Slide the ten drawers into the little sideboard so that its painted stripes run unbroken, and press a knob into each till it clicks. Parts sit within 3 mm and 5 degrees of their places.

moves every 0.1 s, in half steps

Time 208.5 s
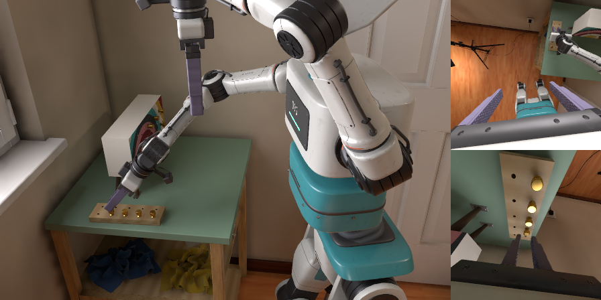C530 R398705522436577509487500401028e483628572 L476593461500600500489500599128e525541405

R500530500500498502500
R500528500
R500518500498500500472e498502494
hold
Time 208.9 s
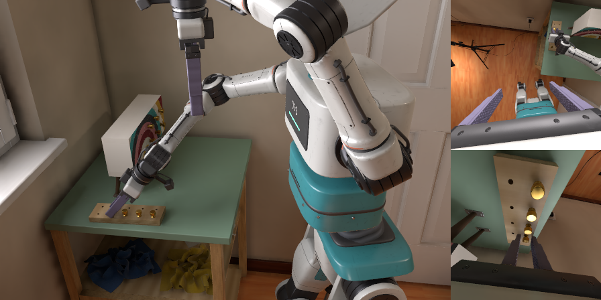C530 R398711522436576508487500401028e484630571 L476593461500600500489500599128e525541405

hold
hold
R500500500
hold
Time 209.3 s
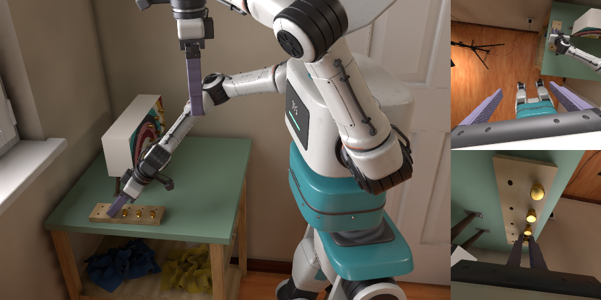C530 R398711522436576508487499401016e484630571 L476593461500600500489500599128e525541405

hold
R500492500
R502482502
R509468507492510503500
R521460516480522505500
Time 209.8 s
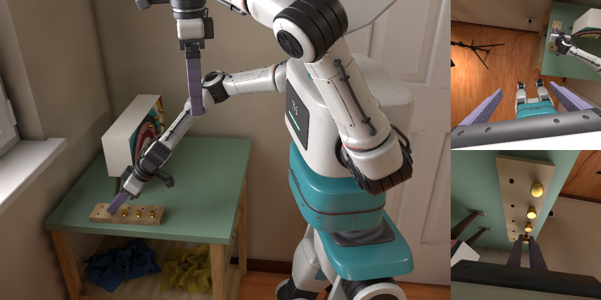C530 R398708522436576508487499401016e484629573 L476593461500600500489500599128e525541405

R538458531463538511500
R556458546447554518500
R564458557440566529500
R567458563441572538500
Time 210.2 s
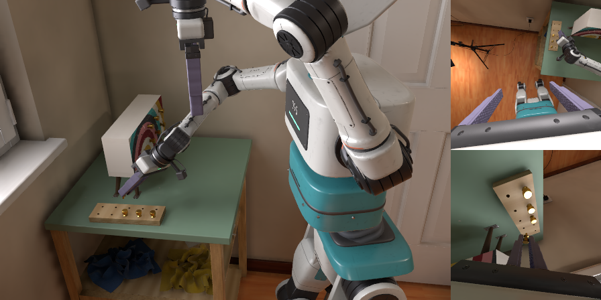C530 R410698532428569507453460421016e496630588 L476593461500600500489500599128e525541405

R563460570446574550500
R560462578452576558500
R549470591459576563500
R536478604469576568500e517556481
